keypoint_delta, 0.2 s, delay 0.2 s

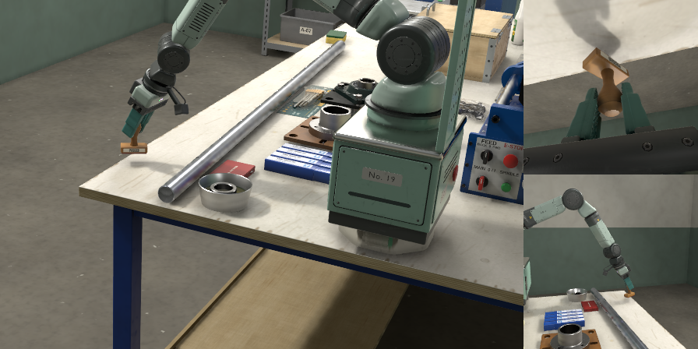R -251 697 1917, -41 89 20, -43 0 -90, 29. Camera 1543, 3 38 92, 100 -7 0

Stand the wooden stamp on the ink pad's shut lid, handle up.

R582460480493500478516500531
